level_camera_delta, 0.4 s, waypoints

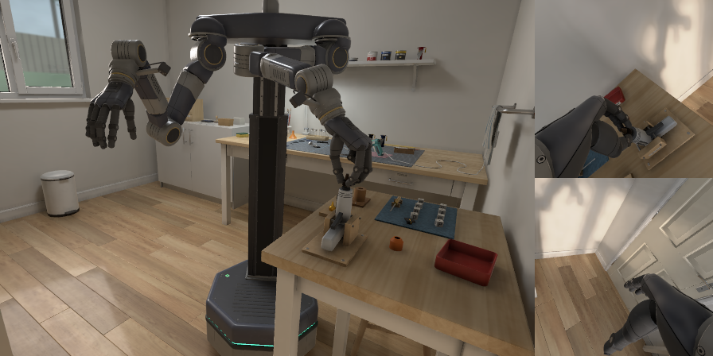R -354 123 722, 0 100 0, -4 0 -100, 96, tips 15 -12 123, 21 106 124, 4 106 125, -13 107 122, -28 104 102. L 182 184 630, 0 100 0, -76 -1 65, 9, tips 14 -34 124, 24 -57 124, 6 -58 124, -10 -43 56, -22 -42 51. Base. Camera 335, 1 28 96, 100 -3 0

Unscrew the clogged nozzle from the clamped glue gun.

R501500500500500500500 L501501500500521500504t500503500i499497500m500498500r499500501l501501500 B500500500
